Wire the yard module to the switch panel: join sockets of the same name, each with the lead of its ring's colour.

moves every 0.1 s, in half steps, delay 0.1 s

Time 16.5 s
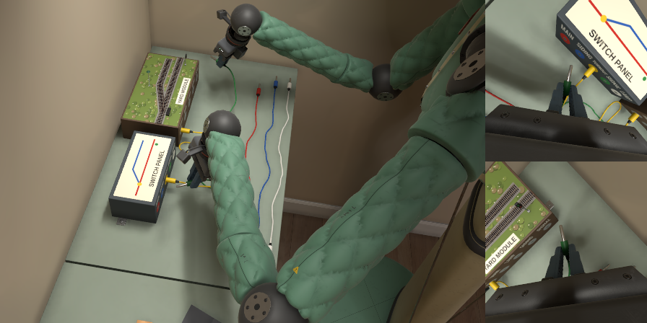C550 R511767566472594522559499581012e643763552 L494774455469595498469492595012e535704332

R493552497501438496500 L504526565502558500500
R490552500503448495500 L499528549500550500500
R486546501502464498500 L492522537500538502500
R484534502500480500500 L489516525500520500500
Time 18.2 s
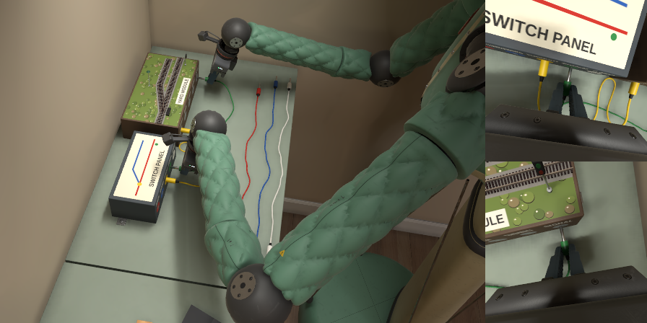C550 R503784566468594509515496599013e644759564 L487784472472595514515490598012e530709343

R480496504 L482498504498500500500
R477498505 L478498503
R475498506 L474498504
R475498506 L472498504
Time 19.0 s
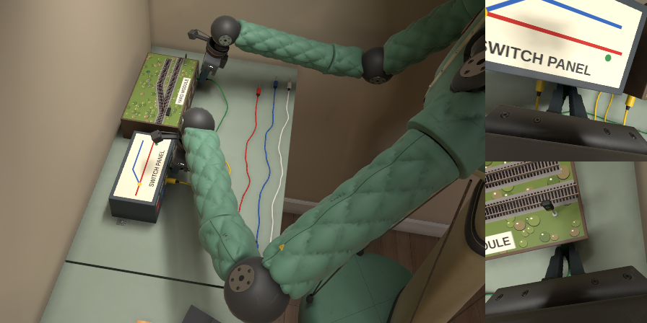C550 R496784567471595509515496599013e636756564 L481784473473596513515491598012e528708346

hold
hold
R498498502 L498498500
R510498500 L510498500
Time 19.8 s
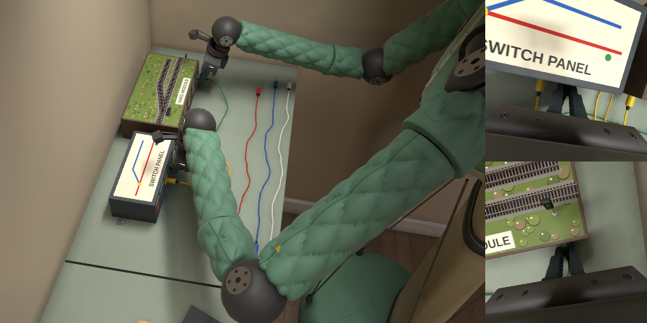C550 R496784567469595509515496599012e638757564 L481784473472595513515491598012e528708345

R502498502500500502519 L504498499500500500519
R502498502 L502498500
R502496502 L502496500
R504492501 L504492499
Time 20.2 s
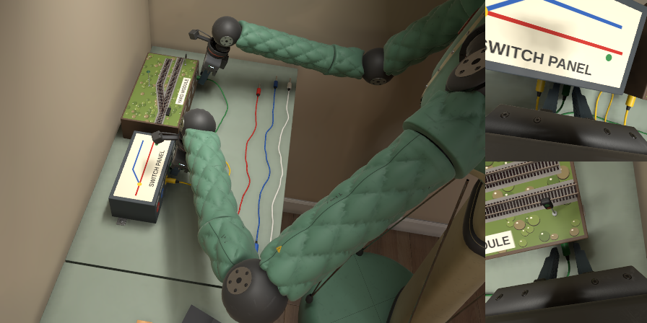C550 R496784567469595509515496599032e638757564 L481784472472595513515491598031e528708345

R510478500500504500500 L511478495500496502500
R518466496500510500500 L518464488500490502500
R529458493498528502500 L529456473500470500500
R541460491497546505500 L537458455498452500500
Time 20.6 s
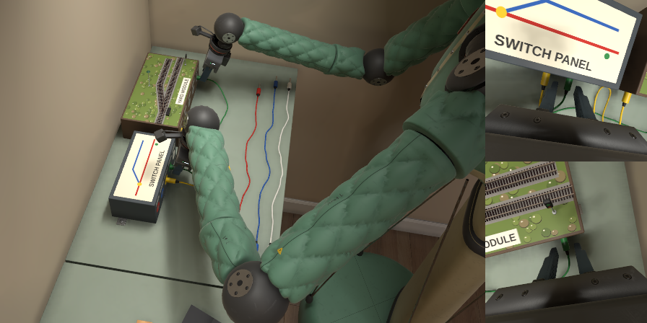C550 R499778567469594512525496597031e639758562 L484778469470595511504490599031e529706342

R552466486495558505500 L547468436498440500500
R560478486497562503500 L555478424500436500500
R568488485497564503500 L562486412500434500500
R572494484497562503500 L566492409500436500500
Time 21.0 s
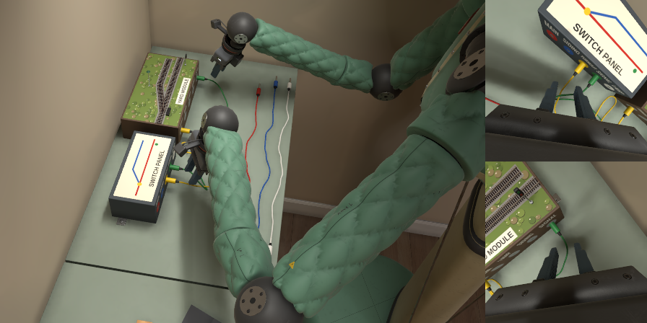C550 R510773564473594521561500579031e644763552 L494773455469595498464490593031e534706335

R576502483497564503500e530524432 L568500403498436498500
R577508485497564503500 L568508401498436498500
R577516487495564503500 L569514398498434500500
R573520488497562503500 L564516403498436500500
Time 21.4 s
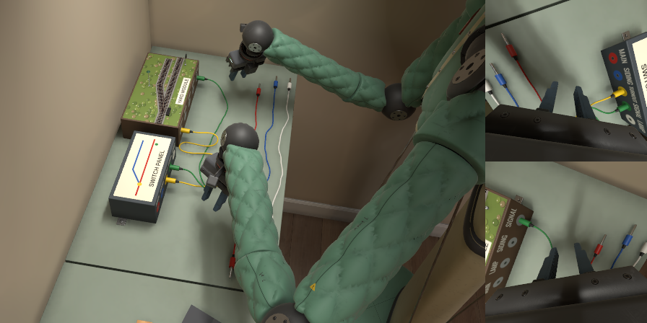C550 R526774560482594528591505542031e652769537 L508774434474595483424491565031e542702322

R566522491497562503500 L556518412500438500500
R554522496497556503500 L548520423500442500500e534484461
R545522500498546502500 L539522436498454500500
R536522506498534502500 L530520450498468498500
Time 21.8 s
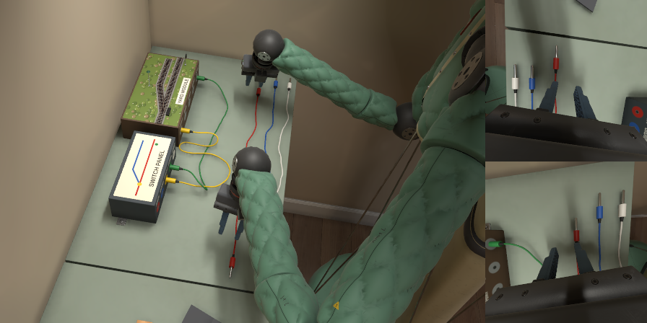C550 R539779558493595531600508499031e658772520 L520779415484595473404491525031e551697311

R525520511498520500500e507502486 L519516465500482500500
R517516511 L509512477500494500500
R510510508500502500500 L505508487
R505504503
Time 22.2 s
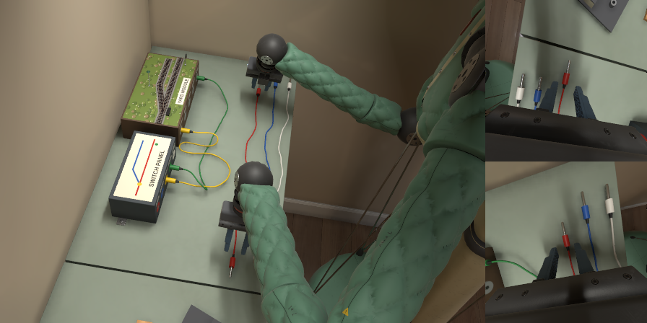C550 R544783560496595531599508487031e661773515 L523783408488595471401491514031e554693307

R502500502 L503500497
L502498500
hold
hold
R501510504 L502510498
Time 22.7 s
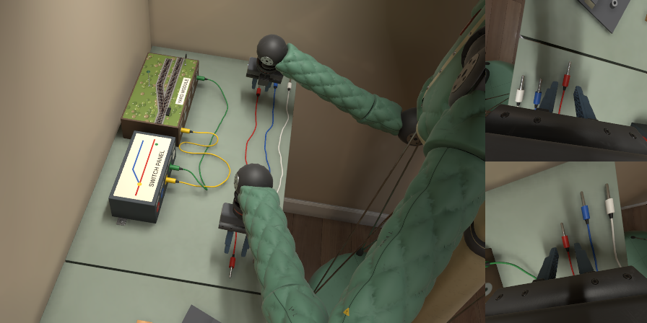C550 R544784560496595531599508486031e662773515 L523783407488595471401492514031e555692306

R499522506502498500500 L501522494
R500530508 L498530490
R500530510 L498530490
R502524510 L500524492
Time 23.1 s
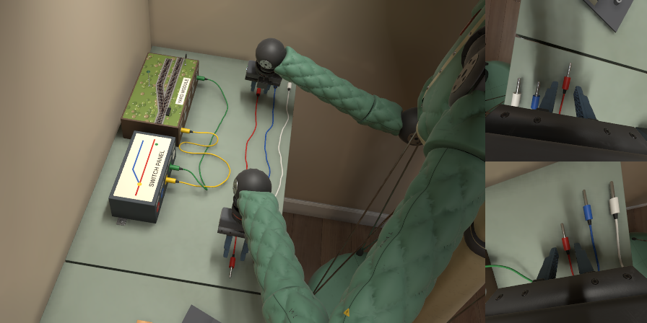C550 R543788561496595532599508487031e663773515 L522788406488595471401492514031e555694306

R503514505 L501514496
R503506503 L502506498
hold
R502500502500500500468 L502498500500500500469
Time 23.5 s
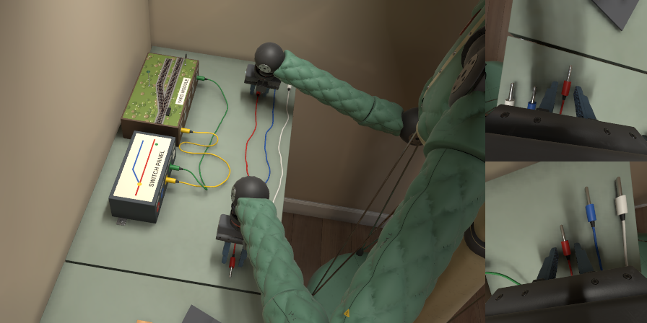C550 R543792563496595532599508487031e664773516 L522792404488595471401492514031e556694306

hold
hold
L502498502
hold
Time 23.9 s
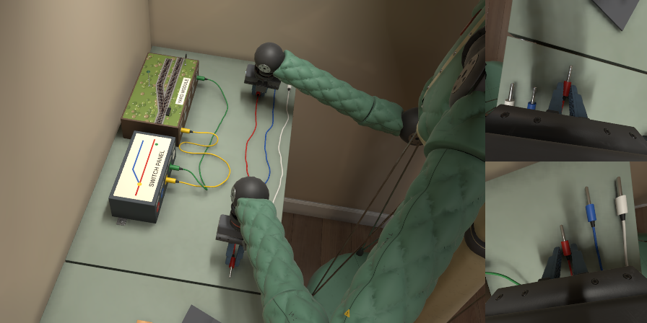C550 R543792563496595532599508487013e663773516 L522792404488595471401492514012e556694306

hold
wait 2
R500480498500498502500 L499480504500502502500
R494462491500492500500 L496460509500508500500
R481452478500474500500e481496527 L486450518498528498500
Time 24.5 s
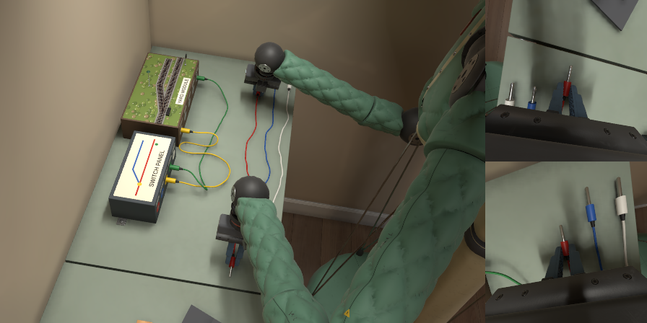C550 R543791562496595532599509488012e663773516 L521791405487595471402491515012e556694306

R467450464500454500500 L476450528498548498500
R456458452500442498500 L468458538498558498500
R448466440502436498500 L459464546498564498500
R442476433502438498500 L456476549498564498500
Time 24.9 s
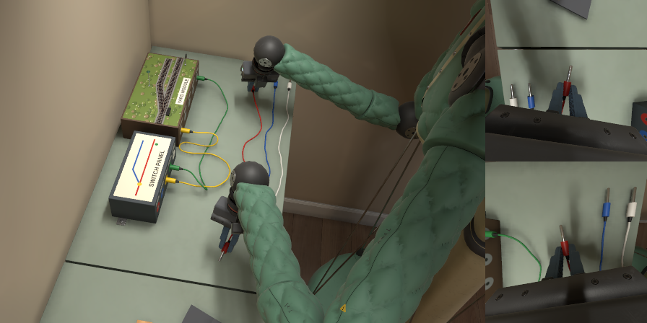C550 R536781555487595530598507519012e660772523 L516781410480595475411493545012e552691307

R439484428500436498500e460488540 L452484552498564498500
R437492430500436498500e456486541 L453492554500564498500
R439500432500436498500e455484535 L455498553500564498500
R439506432500436500500e452482533 L454504551498566498500
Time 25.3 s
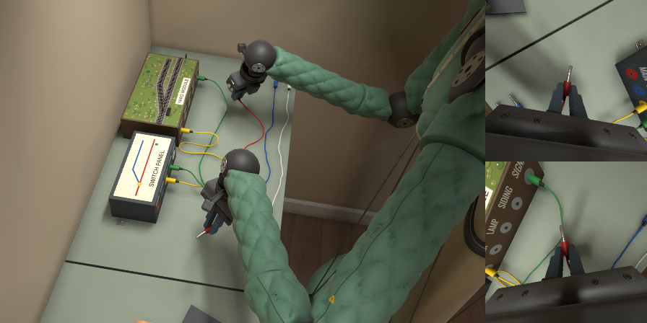C550 R522778540477595522578505562013e653770531 L505778421472595485442495582012e547691311

R441510439498436500500 L455508547498564500500
R448512450498438498500 L460510542498562500500
R454512459500444498500 L465510535498558498500
R460510470500454500500 L469510527498546498500
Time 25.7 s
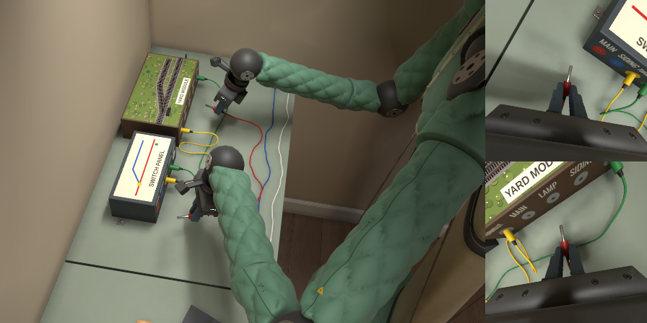C550 R508781525470595508536503593013e643765541 L494781433469595500493498600012e542692316

R467510479500466500500 L472510521500534500500
R473508488498480500500 L476506514500520500500
R481502496 L481502508
R488500501 L489500505
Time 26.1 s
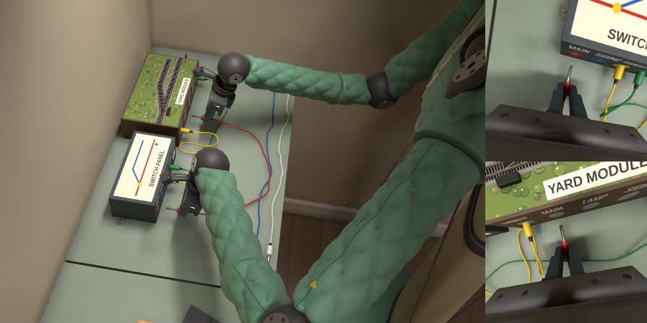C550 R501783521470595501515503599013e638763543 L488783436470595506515498599012e540693318

R494498501 L497498503500500500500
L500498502
hold
hold
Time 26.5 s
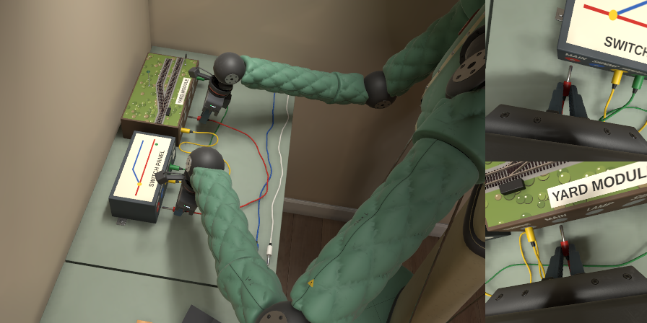C550 R499784521469595501515504599013e636763543 L486784437470595506515498599012e540693319

hold
R498496502 L494498501
R493494504 L488500503
R491496504 L488500503
R492498502 L490498502
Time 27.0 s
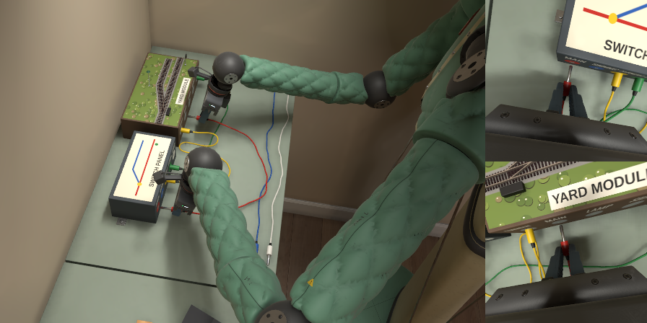C550 R498783522469595501515504599013e635762543 L484784437471595506515498599012e539694320

R492496502 L490494502
R490496502 L488494503
R487498505 L480496504
R481498506 L478498503
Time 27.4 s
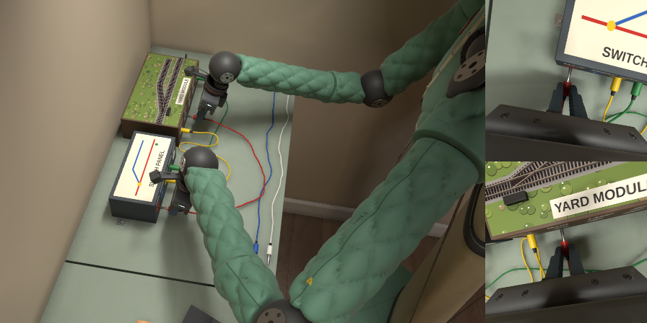C550 R495783522470595501515504599013e632761543 L481784438471595506515498599012e538694321

R479496505 L478498503
R477496505 L474498504
R475498506 L470496505
R471498507 L466498506
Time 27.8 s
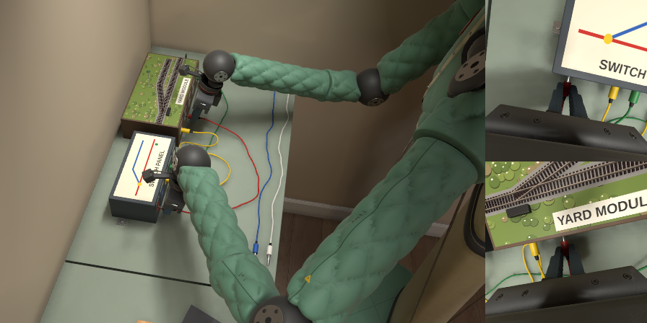C550 R491783522471596501515504599013e628759542 L478784438472596506515498599013e537695323

R475498506 L470498505
R481498506
L484498504
hold
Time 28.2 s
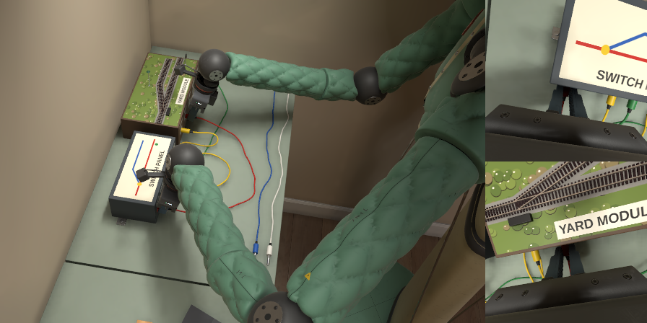C550 R489783523472596500515504599013e626758542 L475784439473596506515498599012e536696324

hold
R498496502 L498498500
R508496500 L510498500
hold
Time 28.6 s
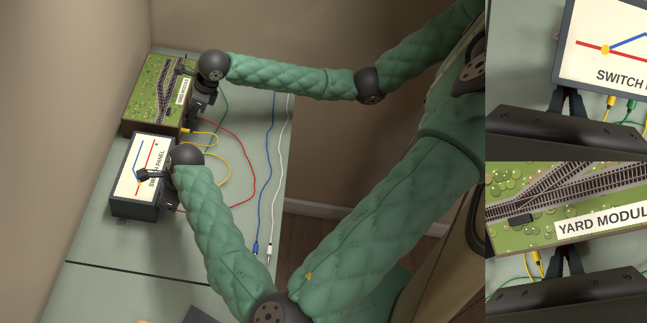C550 R489784523471596500515504599012e626759542 L475784439473596506515498599012e536696324

R506496501 L506498499
R504496501
hold
hold
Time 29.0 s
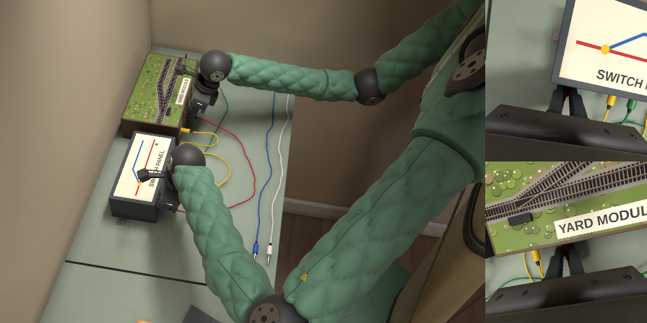C550 R489784523470595501515504599012e628760542 L475784439471596506515498599012e537695323

R502496502502500502519 L504498501500500502519
R500496502 L502498500
R500494502 L502496500
R504492501 L504494499
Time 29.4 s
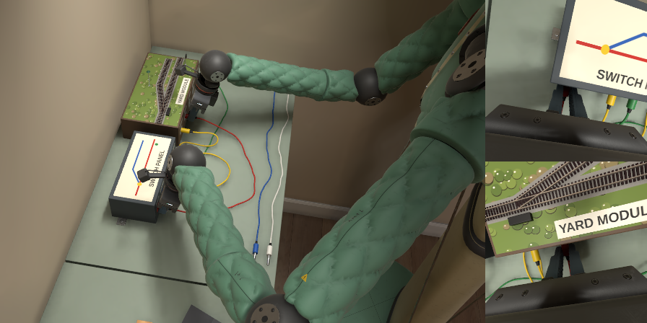C550 R489784523470595501515503599018e628759543 L475784439471596506515498599012e537695323

R515480503500502500500 L512478499498496502500
R530468506498508500500 L522464497500490502500
R551458517498528502500 L538456494500472502500
R568460530500548502500 L553460488502452502500
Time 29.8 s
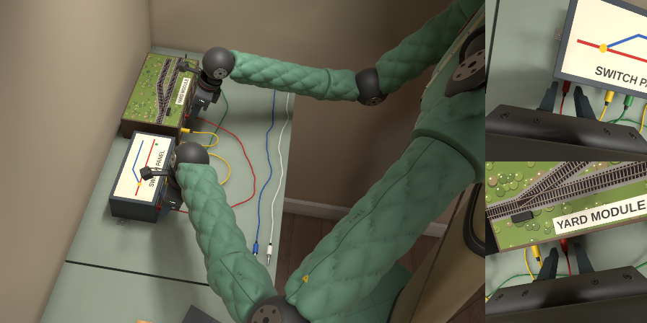C550 R492780524470595502517504598031e630760543 L477780438470595505512498599031e537693322

R584466545498560502500 L570466484502442502500
R594476553498564502500 L580476480502438502500
R600486563500564500500 L589488478502436502500
R607494572500566500500e564524475 L598494478502434502500
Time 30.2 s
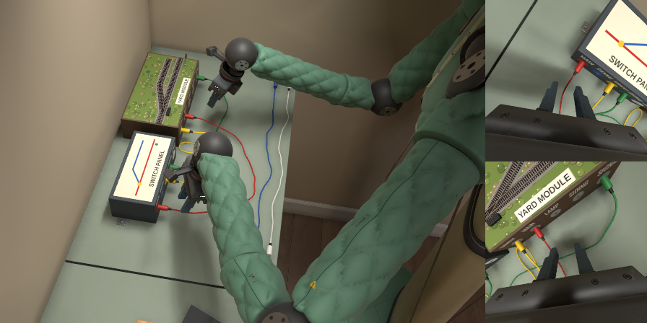C550 R509773532471595513555505583031e643766537 L491773434469595495471496596031e540694319

R607504574498564502500e567520477 L601500475500436502500
R609510576498564500500 L603508473500436502500
R607514576500564500500 L600514471502434502500
R603520575500566500500 L596518470502434502500
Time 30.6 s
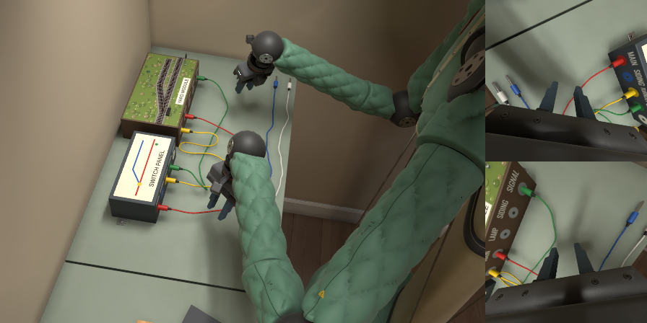C550 R532773548479595524587507548031e659771531 L513774429473595482430494571031e546699317

R592522570500564500500 L584518473502438502500
R578524562500560500500e529506467 L572520475502442502500
R563524553500548500500 L558522475500452502500
R549524546500534500500 L544522478500464500500
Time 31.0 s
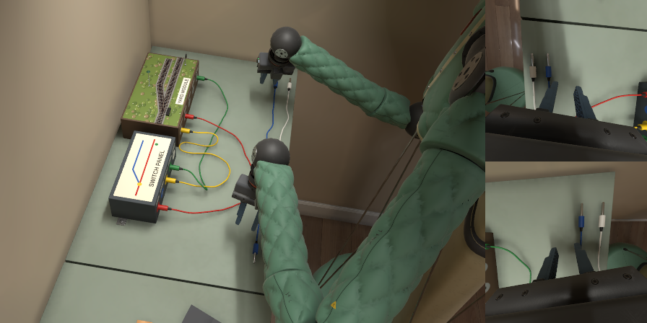C550 R551778562491595530600508503031e670774522 L531778423483595474405491530031e553704314

R532520534500518500500 L529516483500482500500
R517514521 L515512486500494500500
R509508514 L508508490
L505504495
